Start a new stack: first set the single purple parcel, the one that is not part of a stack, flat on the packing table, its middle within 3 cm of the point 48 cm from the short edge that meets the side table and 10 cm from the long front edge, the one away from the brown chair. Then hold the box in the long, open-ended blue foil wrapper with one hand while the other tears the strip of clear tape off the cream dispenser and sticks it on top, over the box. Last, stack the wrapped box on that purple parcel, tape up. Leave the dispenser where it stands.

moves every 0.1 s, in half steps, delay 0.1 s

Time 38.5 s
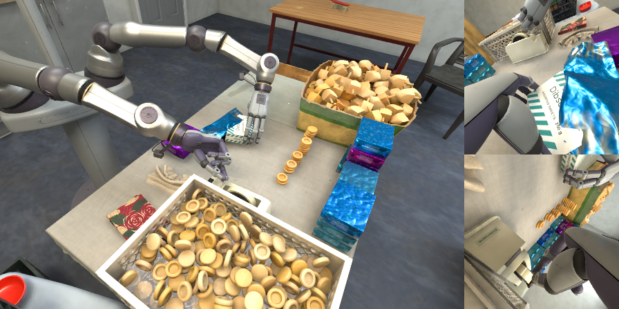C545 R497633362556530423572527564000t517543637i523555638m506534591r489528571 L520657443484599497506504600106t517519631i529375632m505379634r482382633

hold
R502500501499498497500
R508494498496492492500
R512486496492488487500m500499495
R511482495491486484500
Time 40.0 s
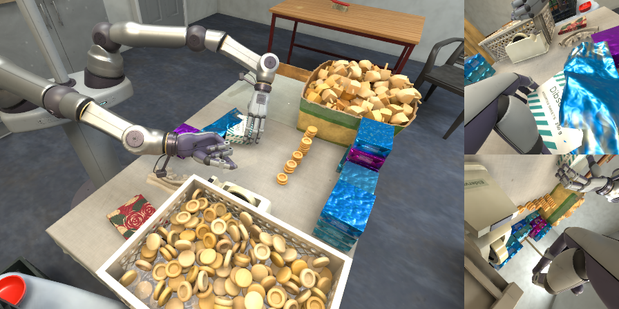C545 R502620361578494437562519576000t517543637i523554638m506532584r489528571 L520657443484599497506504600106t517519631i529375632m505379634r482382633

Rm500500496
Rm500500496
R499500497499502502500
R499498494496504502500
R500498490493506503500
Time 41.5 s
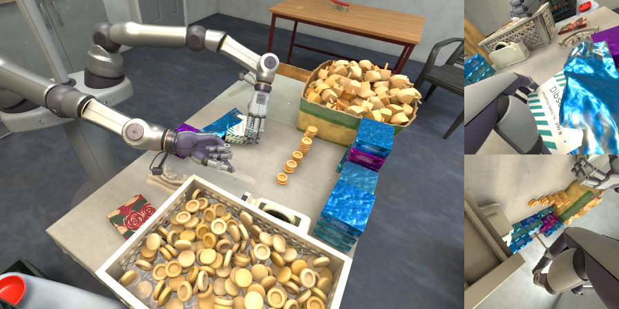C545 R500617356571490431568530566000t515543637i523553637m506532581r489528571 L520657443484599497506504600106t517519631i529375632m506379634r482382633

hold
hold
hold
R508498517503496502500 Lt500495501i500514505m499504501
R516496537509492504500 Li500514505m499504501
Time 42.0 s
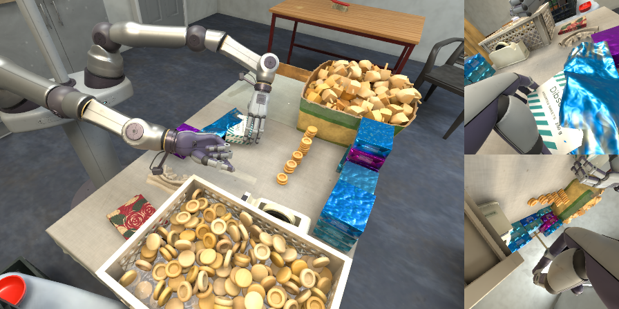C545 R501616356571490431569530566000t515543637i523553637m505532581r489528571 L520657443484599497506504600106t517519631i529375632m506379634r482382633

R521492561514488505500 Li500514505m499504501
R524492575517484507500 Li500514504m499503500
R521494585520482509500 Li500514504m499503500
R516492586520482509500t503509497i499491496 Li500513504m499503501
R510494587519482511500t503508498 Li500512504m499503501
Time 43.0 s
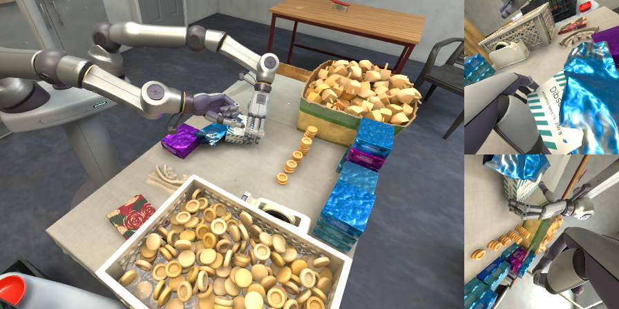C545 R508615400586524456542513590000t515543636i523553637m505532581r489528571 L520657443484599497506504600106t517519631i529376632m506379634r482382633

R487500564514488512500t504515494i499484492 Li500513504m499503501
R494502530507494507500t505517493i499483491 Li500513505m499503501
R498500506t505515495i499485493 Li500513505m499503501
Rt504509497i499491496r500500499 Li500513504m499503501
Rt504507498i500493497 Li500514504m499503500
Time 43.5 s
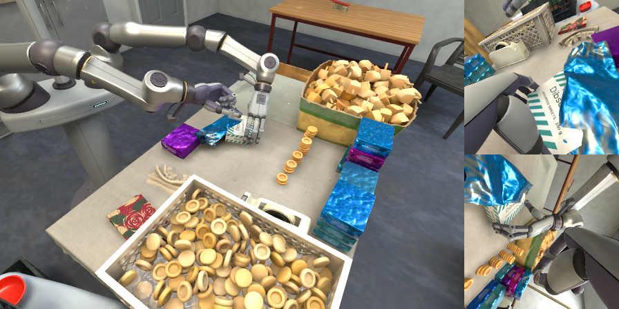C545 R506616411587534464535508593000t515544636i522552637m506532581r489528571 L520657443484599497506504600106t517519631i529375632m505379634r482382633

Li500514504m499503500
R498500499 Li500513504m499503500
R493502503 Li500512504m499503501
R485502507501498498500 Li500513504m499503501
R473504511503498499500 Li500513504m499503501
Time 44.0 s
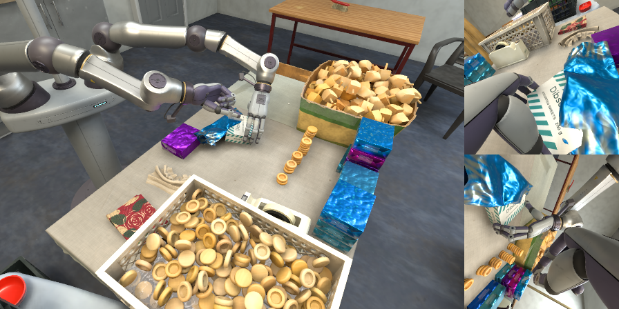C545 R505616411587533464535508593000t515543636i523553637m506532581r489528570 L520657443484599497506504600106t517519631i529376632m505379634r482382633

R459508513506498499500 Li500513505m499503501
R450510519506496499500t504509498i499491496 Li500513505m499503501
R444512522506496499500t504511497i499489495 Li500513505m499503501
R449514528506496499500t504513496i499487494 Li500514504m499503500
R458516532506494499500t505515495i499485493 Li500514504m499503500
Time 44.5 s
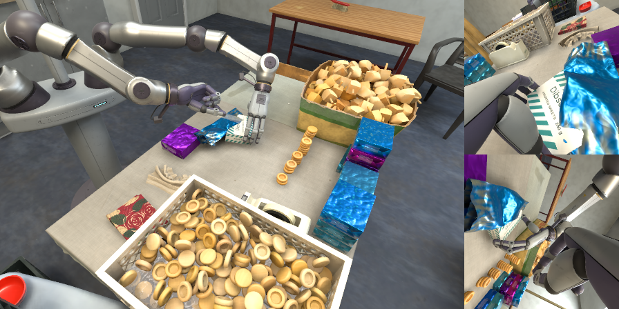C545 R493618416589533469532503595000t515543637i523553637m505532581r489528570 L520657443484599497506504600106t517519631i529376632m505379634r482382633

R474518538504492501500t505517494i499483492 Li500513504m499503500
R485520543502490501500t505515495i499485493 Li500512504m499503501
R495524550500490500500t504509497i499491496 Li500512504m499503501
R498526552500490500500t504508498i499493497 Li500513504m499503501
R500526553502490501500 Li500513505m499503501
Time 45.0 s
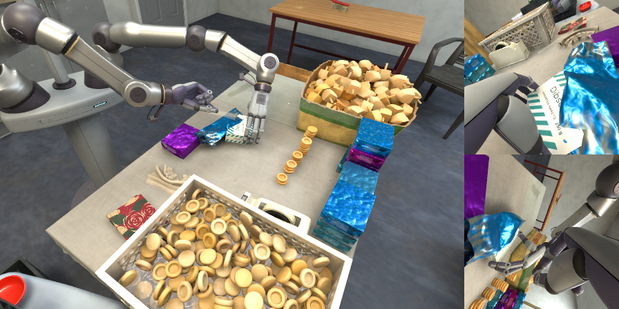C545 R488624429591534477524500597000t515543637i523553637m506532581r489528570 L520657443484599497506504600106t517519631i529376632m506379634r482382633

R500522549502490501500 Li500513505m499503501
R503526546500490500500 Li500513504m499503500
R504526537500492500500 Li500513504m499503500
R505524525 Li500513504m499503500
R503522517500498500500 Li500513504m499503501
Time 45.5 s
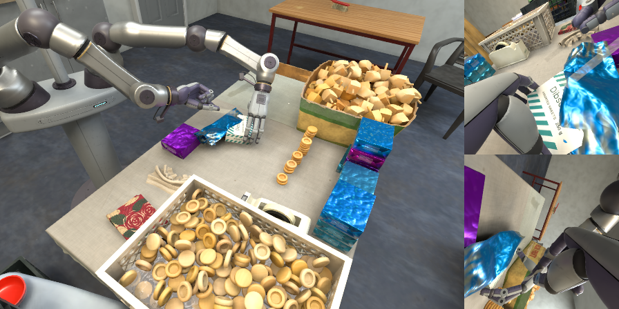C545 R488631441593534484517500599000t515543637i523553637m505532581r489528570 L520657443484599497506504600106t517519631i529376632m506379634r482382633

R503516509 Li500513504m499503501
R502508504 Li500513504m499503501
R502504501 Li500513505m499503501
Li500513504m499503500
Li500513504m499503500
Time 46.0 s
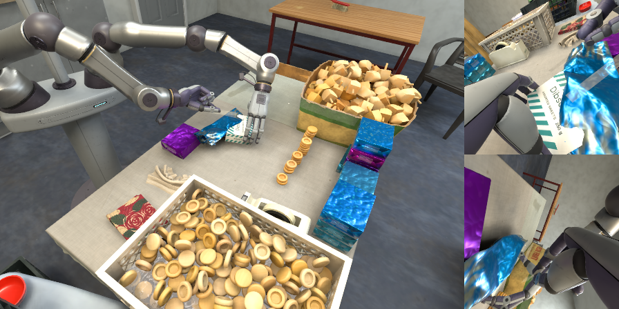C545 R489634442593534485516500599000t515543637i523553637m505532581r489528570 L520657443484599497506504600106t517519631i529376632m505379634r482382633

Li500513504m499503500
R501500498 Li501513504m499503501
R508502498 Li501513504m498503501
R516506499499500502500 Li501513504m498503501
R524510497501502503500 Li501513505m498503501
R529512496502502504500 Li501513505m498503501
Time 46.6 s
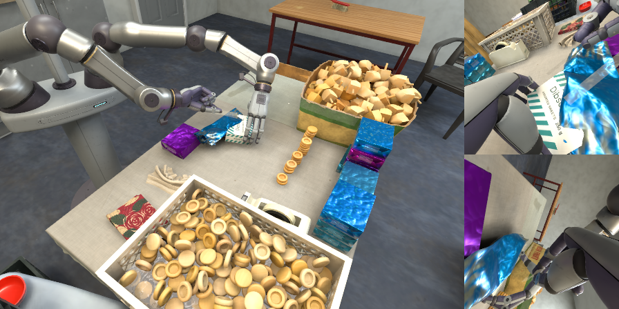C545 R491634442593534485516500599000t515543637i523553637m506532581r489528570 L520657443484599497506504600106t517519631i529376632m506379634r482382633

R529512496 Li501513505m498503501
R525512495501502503500 Li501513504m498503500
R519512496 Li501513504m498503500
R514514497 Li501513504m498503500
R511516498 Li501513504m498503501
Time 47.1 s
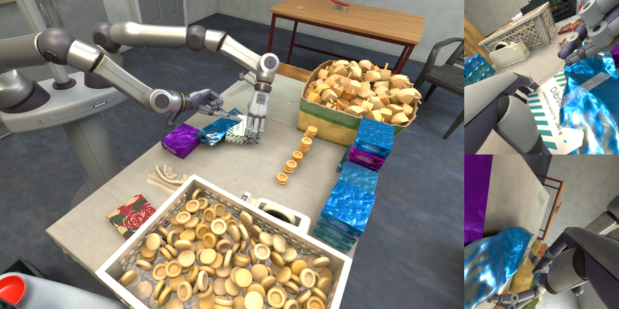C545 R498638441591537484518500598000t515543637i523553637m505532581r489528570 L520657443484599497506504600106t517519631i529376632m505379634r482382633

R510514500 Li501513504m498503501
R508510498t505508498i499492497 Li501513504m498503501
R506508499 Li501513504m498503500
R504504498 Li501513504m498503500
Li501513504m498503500
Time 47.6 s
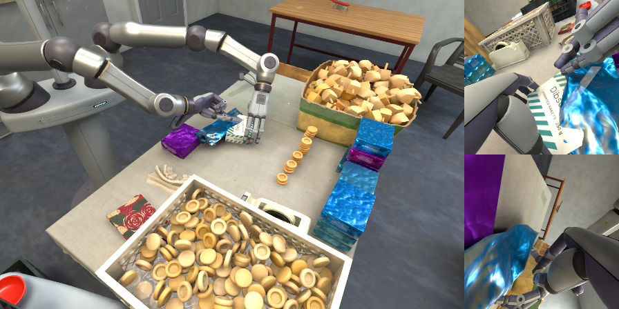C545 R500641441591537484518500598000t515543637i523553637m505532581r489528570 L520657443484599497506504600106t517519631i529376632m506379634r482382633

Li501513504m498503501
Li501513504m498503501
R501500503 Li501513504m498503501
R502496504501500503500 Li501512505m498503501
R501490506499502504500 Li501512505m498503501
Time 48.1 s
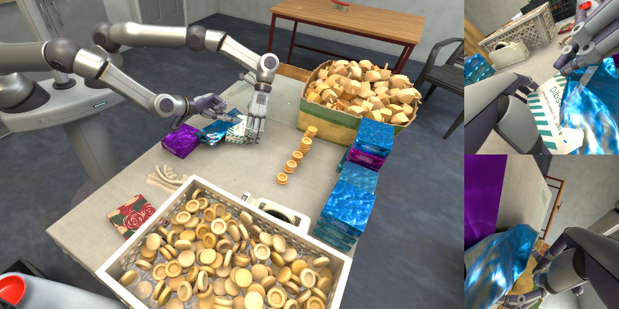C545 R500641441591537484518500598000t515543637i523553637m505532581r489528570 L520657443484599497506504600106t517519631i529376632m506379634r482382633

R503482507501506506500 Li501513505m498503501
R502478511502508508500 Li501514504m498503500
R504478512502508508500 Li501514504m498503500
R506478512502506508500 Li501513504m498503500
R508482510502506508500 Li501513504m498503501
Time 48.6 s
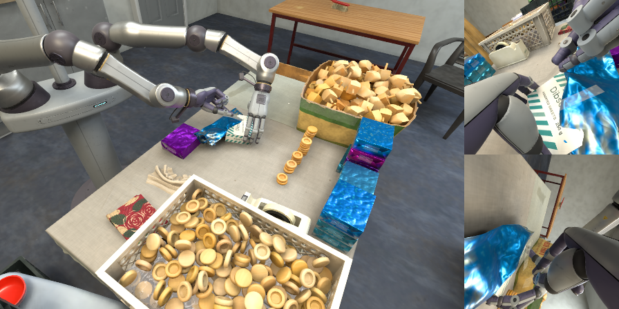C545 R501637443588543480523500597000t515543637i523553637m505532581r489528570 L520657443484599497506504600106t517519631i529376632m505379634r482382633

R510482510502506508500 Li501513504m498503501
R512486511503506507500 Li501513504m498503501
R513488509503506507500 Li501513504m498503500
R512490508501504506500 Li501512504m498503500
R508494503501504503500 Li501512504m498503500
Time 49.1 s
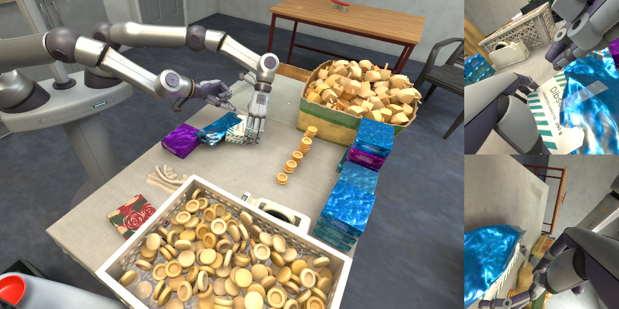C545 R504633445583550476528500596000t515543637i523553637m505532581r489528570 L520657443484599497506504600106t517519631i529376632m505379634r482382633

R503496502 Li501512504m498503501
Li501513504m498503501
Li501513504m498503501
Li501512505m498503501
R500500500502500501500 Li501512505m498503501
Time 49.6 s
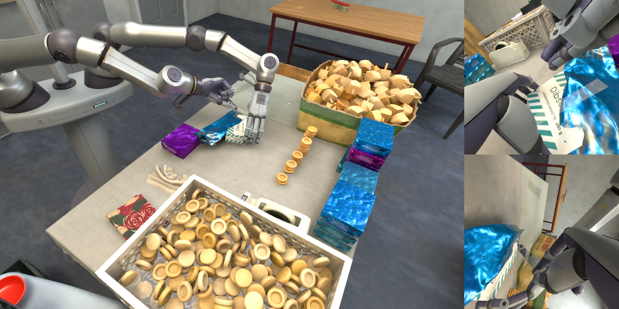C545 R505632446582551474530500595000t515543637i523553637m506532581r489528570 L520657443484599497506504600106t517519631i529376632m505379634r482382633

R496500495507502505500 Li501513505m498503501
R492498490512506508500 Li501513504m498503500
R487496484519510511500 Li501514504m498503500
R480496479524512514500 Li501513504m498503500
R478494475526514515500 Li501513504m498503501
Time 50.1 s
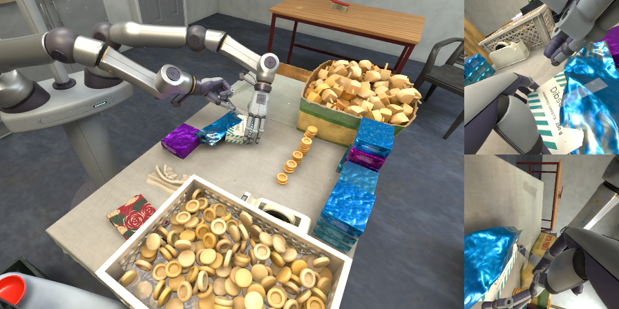C545 R503632444578557476534493594000t515543637i523553637m506532581r489528570 L520657443484599497506504600106t517519631i529376632m505379634r482382633

R480492476527514516500 Lt500494501i501513504m498503501
R481494475530516516500 Li501513504m498503501
R483496471527516516500t505510497i499491496 Li501513504m498503500
R485500468525518517500t505509497i499492496 Li501513505m498503501
R491504460523520516500i499491496 Li501513505m498503501
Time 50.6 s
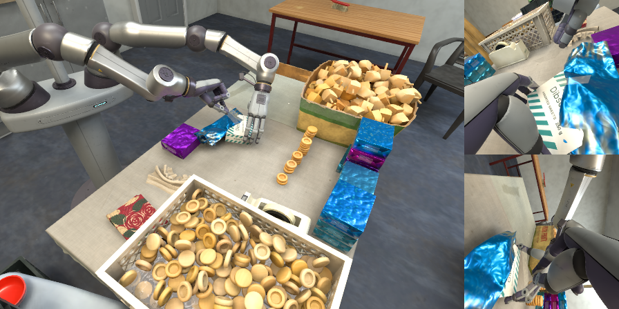C545 R497631438565574483549476584000t515543637i523553637m506532581r489528570 L520657443484599497506504600106t517519631i529376632m506379634r482382633

R494506459523522516500i499491496 Li501513505m498503501
R495506458525522517500t505508498 Li501513504m498503500
R496504461523520516500 Li501513504m498503500
R498508464520518516500 Li501513504m498503500
R501514481515514510500 Li501513504m498503501
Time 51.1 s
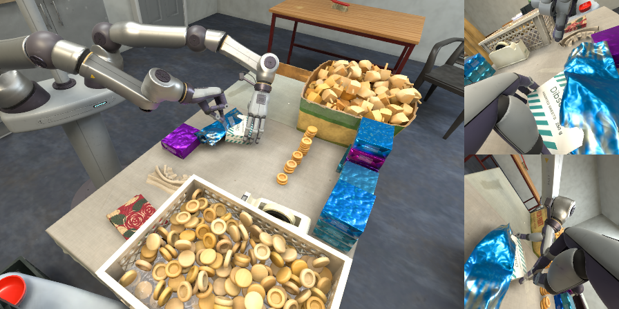C545 R494632427550586489568468566000t515543637i523553637m505532581r489528570 L520657443484599497506504600106t517519631i529376632m506379634r482382633

R502522497508508506500 Li501513504m498503501
R507522515503504502500t505509497i499490496 Li501513504m498503501
R509524518t505508497i499491496 Li501513505m498503501
R511520527503504499500 Li501512505m498503501
R512514528506508499500 Li501513505m498503501
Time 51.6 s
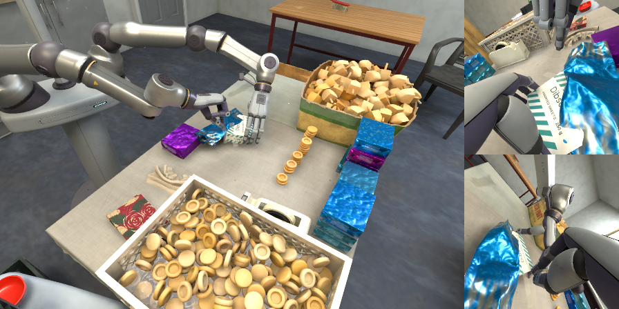C545 R495638427545589492575468558000t515543637i523553637m505532581r489528570 L520657443484599497506504600106t517519631i529376632m505379634r482382633

R513512531506510499500 Li501513504m498503500
R513510531506510499500 Li501513504m498503500
R512510532506510499500t505510497i499491496 Li501513504m498503500
R510510531506510499500t505509498i499492497 Li501513504m498503501
R511510530506510499500 Li501513504m498503501
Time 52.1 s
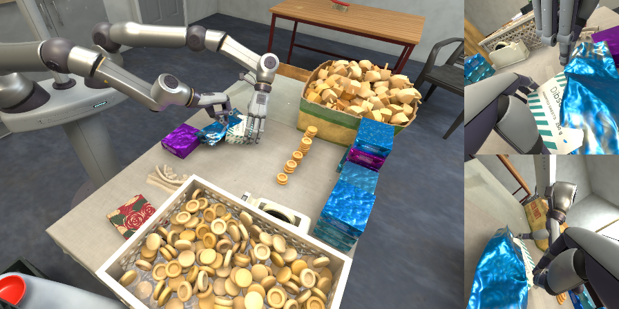C545 R498641435545589493579464550000t515543636i523553637m505532581r489528570 L520657443484599497506504600106t517519631i529376632m505379634r482382633

R514508529507510497500t505508498 Li501513504m498503501
R512508528507508497500 Li501512504m498503501
R512508528506508499500 Li501512504m498503500
R513506526506508499500 Li501512504m498503500
R513506526506508499500 Li501512504m498503500
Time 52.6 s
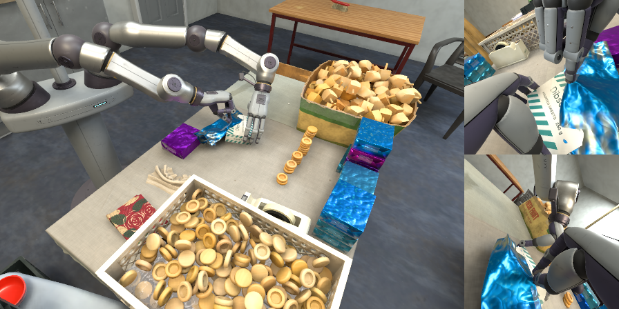C545 R501644443546589495582460541000t515543637i523553637m505532581r489528570 L520657443484599497506504600106t517519631i529376632m506379634r482382633

R513506526507508497500 Li502512504m498503501
R513506526507508497500t502511497 Li502512504m498503501
R510506521504506498500 Lt500494502i502512504m498503501
R507502515503504499500 Li502512504m498503501
Li502512504m498503501
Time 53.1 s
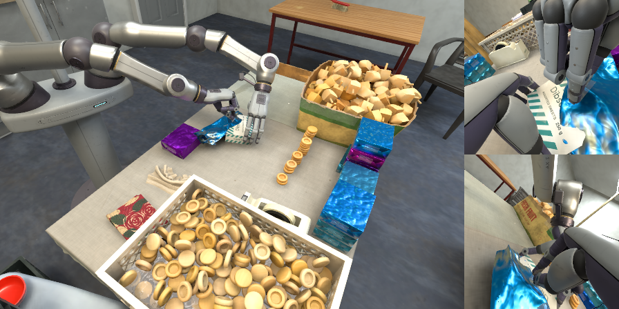C545 R505645450547588497584457533000t515543637i523553637m505532581r489528570 L520657443484599497506504600106t517519631i529376632m505379634r482382633

Li502512504m498503500
Li502512504m498503500
Li502512504m498503500
Li502512505m498503501
Li502512504m498503501
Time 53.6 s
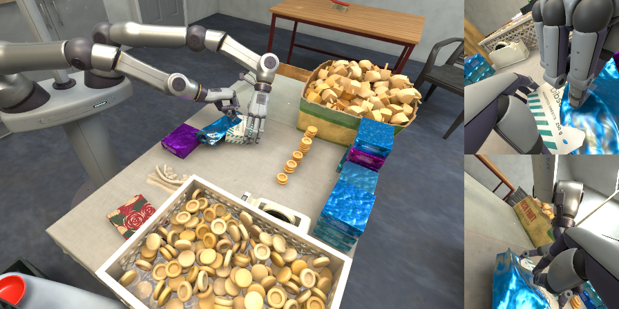C545 R505645451547588497584457532000t515543637i523553637m505533581r489528570 L520657443484599497506504600106t517519631i529376632m506379634r482382633

R500502500497498493500 Li502513505m498503501
R497506501493494485500 Li502513504m498503500
R494510501492492480500 Li502513504m498503500
R496512499491492477500 Li502513504m498503500
R497512501492494483500i499491496 Li502513504m498503501
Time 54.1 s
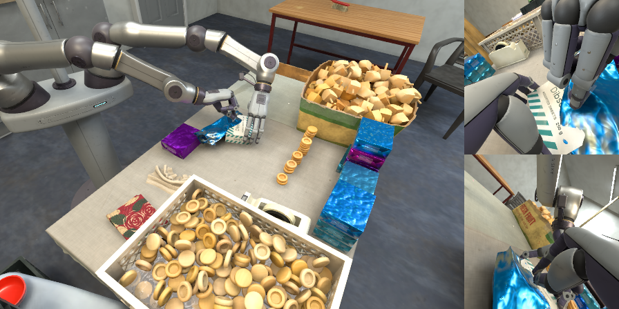C545 R505646451555583496578450537000t515543637i523553637m506533581r489528570 L520657443484599497506504600106t517519631i529376632m505379634r482382633

R498508499t503512496i499488495 Li502512504m498503501
Rt504514496i499486494 Li502512504m498503501
Rt504516495i499484493 Li502512504m498504501
R502504501t502508498i499492497m500500499 Li502512504m498504501
R503502502t500499500i500501500m500499500 Li502512504m498503500
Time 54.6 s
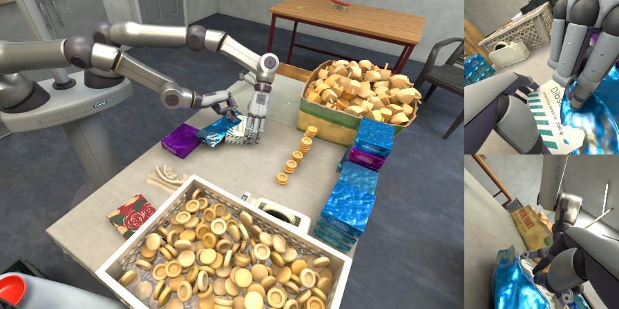C545 R505647450562579494573445540000t514544637i523553637m505533581r489528570 L520657443484599497506504600106t517519631i529376632m506379634r482382633

R505500503t500500499m500499500 Li502512504m498503500
R505498503t500499500 Li502512504m498503500
R505496503t500501500 Li502512504m498503501
R505496503t501500500 Li502512504m498504501
R505496503t500496500i501505500 Li502512504m498504501
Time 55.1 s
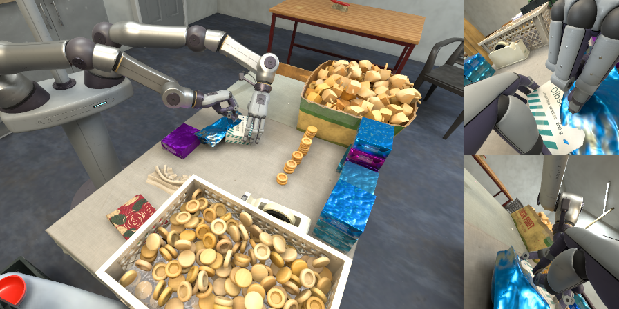C545 R506647451561579494574446540000t515542637i523555638m506532581r489528570 L520657443484599497506504600106t517519631i529376632m506379634r482382633

R506494502t501489499i502516500m500501508r500501508 Li502512504m498504501
R506496502t500495499i501511499 Li502512504m498503501
R505498503t500493500i501513497m500502508r500501510 Li502512504m498503501
R505496503t501498501m500502508r500501509 Li502512504m498503501
R505496503t500492501i501511498m500503508r500501508 Li502512504m498504500
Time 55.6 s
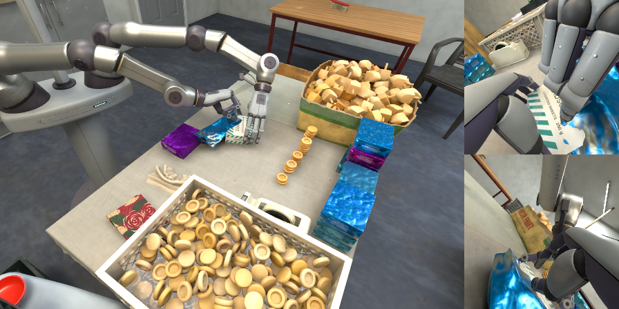C545 R507646452561579494574446540000t516535636i524568637m505533589r489529578 L520657443484599497506504600106t517519631i529376632m506379634r482382633

R505496503t500491500i501511499m500502507r500501506 Li502512504m498504500
R505496503t500489500i501513500r500501504 Li502512504m498504500
Rt501494500i501510501m500501502 Li502512504m498503501
Li502512504m498503501
Ri500501502m500500501 Li502512504m497503501
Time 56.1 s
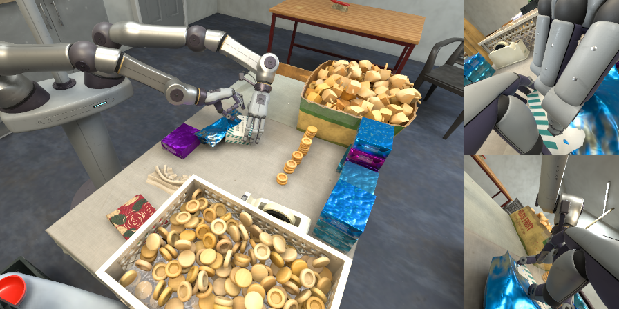C545 R508645452561579494574446540021t516523637i526585635m506536597r489530588 L520657443484599497506504600106t517519631i529376632m506379634r482382633

Ri500498502m500500501 Li502512504m497504501
Ri500496502 Li502512504m497504501
Ri500495501 Li502512504m497504501
R503502499i500495501 Li502512504m497503501
R503504499i500496500 Li502512504m497503501
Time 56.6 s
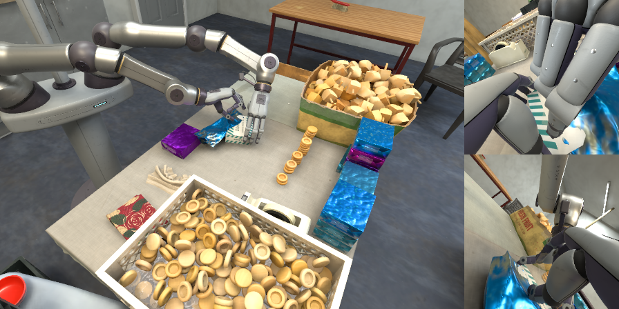C545 R508645452561579494574445540020t517523637i525583638m505536599r489530588 L520657443484599497506504600106t517519631i529376632m505379634r482382633

Ri500497500 Li502512504m497504500
Ri500497500 Li502512504m497504500
R500504500i500498500 Li502512504m497504500
Li502512504m497503501
Rt499500500 Li502512504m497503501
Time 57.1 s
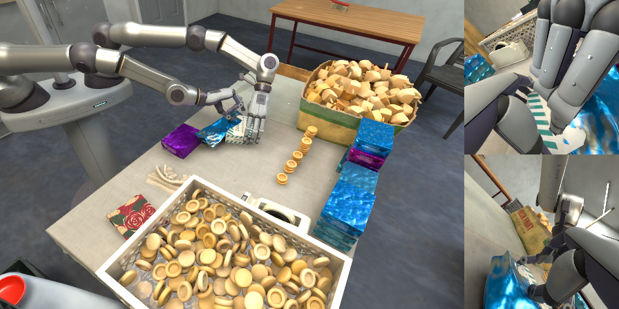C545 R508645452561579494573445540017t517523637i525578638m505536599r489530588 L520657443484599497506504600106t517519631i529376632m505379634r482382633

R500504500 Li502512504m497504501
Li502512504m497504501
Ri500500499 Li502512504m497504501
R501504498 Li502512504m497504501
Rt501498500i500501499 Li502512504m497504501
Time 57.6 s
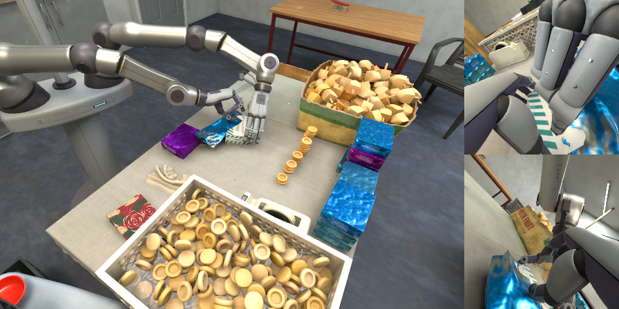C545 R508646452561579494574446540016t516525637i525578638m506536599r489530588 L520657443484599497506504600106t516519631i529376632m505379634r482382633

Ri500501500 Li502512504m497504501
Rt501497500 Li502512504m497504501
R500504500 Li502512504m497504501
Rt501496501 Li502512504m497504501
Li502512504m497504500
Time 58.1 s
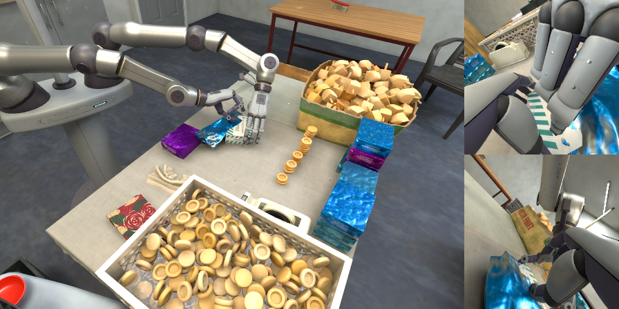C545 R509646452561579494574445540016t516525636i525579638m506536599r489530588 L520657443484599497506504600106t516519631i529376632m506379634r482382633

Rt501495501i500500501 Li502512504m497504500
Li502512504m497504501
R500504500 Li502512504m497504501
Li502512504m497504501
Rt502495501 Li502512504m497504501
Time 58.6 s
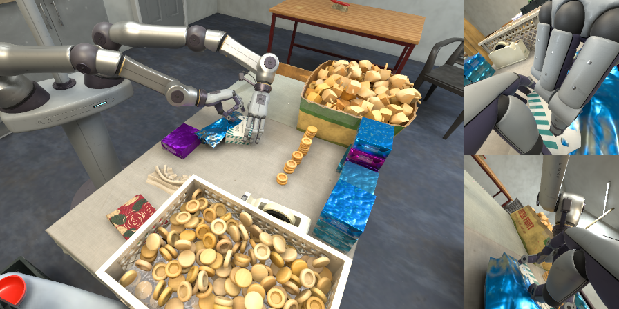C545 R509646452561579494573445540017t516524637i525579639m506536599r489530588 L520657443484599497506504600106t517519631i529376632m505379634r482382633

Rt501500501i500498500 Li502512504m497504501
R497498498t501502500i500495499 Li502512504m497504501
R495492494t501509498i499489497m500499497r500500497 Li502512504m497504501
R491482492t501516496i498483495m500498495r500498495 Li502512504m497504501
R488474489500498500500i499486496m500498495 Li502512504m497504501
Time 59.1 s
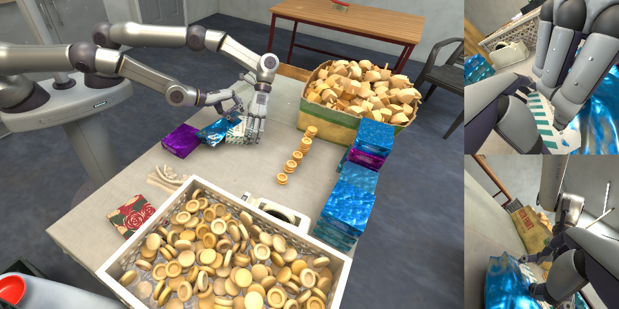C545 R508645452561579494574446540011t517527637i524574638m506536598r489530587 L521657443484599497506504600106t517519631i529376632m505379634r482382633

R485470487497496501500t501511497i499489497m500498495r500499495 Li502512504m497504501
R482472483496496499500t501507498m500498495r500499495 Li502512504m497504501
R481470482491492499500t500508498i499493498m500498495r500499495 Li502512504m497504500
R476470481489490498500t500502501i500499501m500498495r500499495 Li502512504m497504500
R475470480491488499500t499496502i500504502m500499495r500499495 Li502512504m497504500
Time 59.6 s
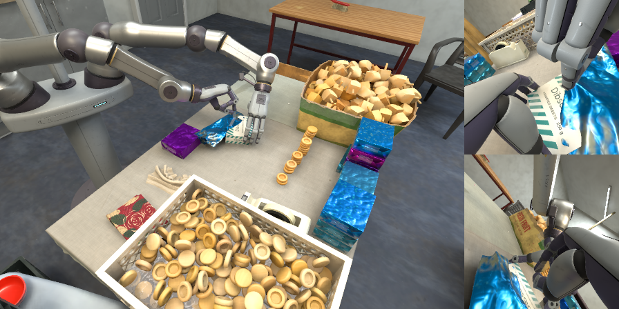C545 R504638448562578494571447545000t518543633i523557633m505533591r489528579 L520657443484599497506504600106t517519631i529376632m506379634r482382633

R476472479490488500500t499498501i500503502m500499495r500499495 Li502512504m497504501
R481482468491490506500t499501500i500500501m500499495r500500495 Li502512504m497504501
R486488461493492510500t500505499i500496499m500499495 Li502512504m497504501
R489494456495494511500t500507498i499493497m500499495r500501497 Li502512504m497504501
R493496471498496506500t500507498i499493497m500499495 Li502512504m497504501
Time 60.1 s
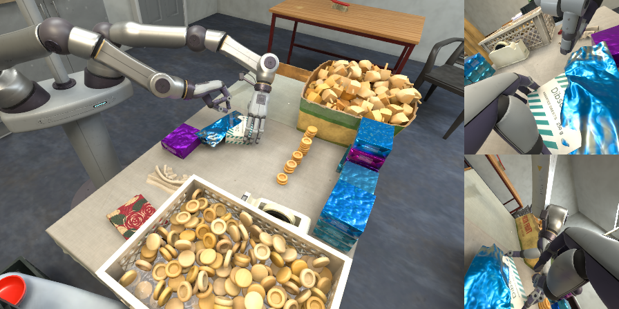C545 R498632440561579493568453556000t518542634i523558635m505532584r489527572 L520657443484599497506504600106t517519631i529376632m506379634r482382633

Rt500503499i500497499m500500496 Li502512504m497504501
Rt500500501i500501501m500500496 Li502512504m497504501
L500500500500500500500i502512504m497504501
R502506501500502500500i500499500 Li502512504m497504501
R505514503503504499500t500502500m500500499 Li502512504m497504501
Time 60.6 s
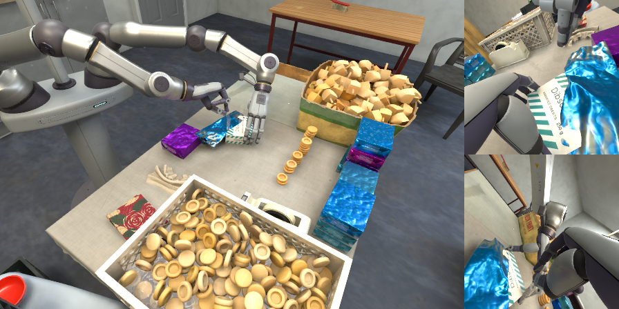C545 R497632437559581493568455558000t517543635i523558635m506532579r489528570 L520657443484599497506504600106t517519631i529376632m506379634r482382633

R508524506506506499500i500498500 Li502512504m497504501
R512532508507508497500t500503499i500498500 Li502512504m497504501
R514536512507510497500 Li502512504m497504501
R514534512507508497500i500497499 Li502512504m497504501
R513528513504506498500 Li502512504m497504500
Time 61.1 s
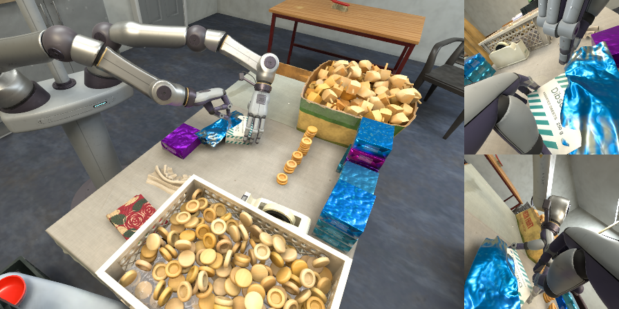C545 R499638438559580494571452551000t517543635i523557636m506532579r489528570 L521657443484599497506504600106t517519631i529376632m505379634r482382633

R513522516 Li502512504m497504500
R512516521 Li502512504m497504500
R511516520 Li502512504m497504501
R510514521 Li502512504m497504501
R508514520 Li502512504m497504501
